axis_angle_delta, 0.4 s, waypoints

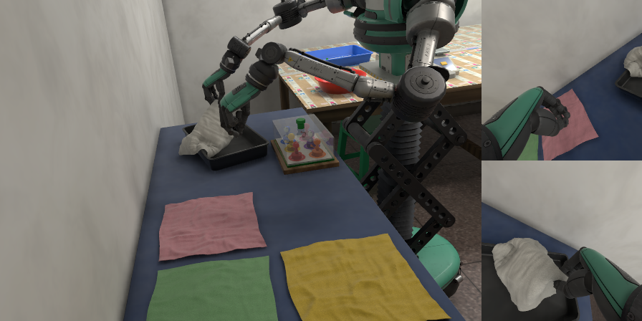R 584 -159 146, 1 1 -100, 97 -26 0, 0, tips 16 36 125, 22 50 126, 4 49 126, -12 47 122, -27 48 110. L 542 261 209, 3 -7 -100, -100 1 -3, 0, tips 15 -42 124, 24 -50 125, 6 -50 125, -10 -42 60, -22 -41 55. Base. Camera 592 1245 608, -5 -90 -44, -99 11 -11

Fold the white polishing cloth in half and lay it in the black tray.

right position: 0.1 2.2 4.3; rotation: -0.03 0.00 1.00 5.0; thumb: 0.1 1.2 -0.4; index: -0.1 -0.7 -0.3; middle: 0.1 -0.4 -0.3; ring: 0.0 0.1 0.0; little: 0.0 0.0 0.0
left rotation: -0.14 0.12 0.98 0.1; thumb: 0.0 -0.2 -0.1; index: 0.0 0.1 0.0; middle: 0.0 0.1 -0.1; ring: 0.0 0.0 0.0; little: 0.0 0.0 0.0
base: 0.0 0.0 0.0
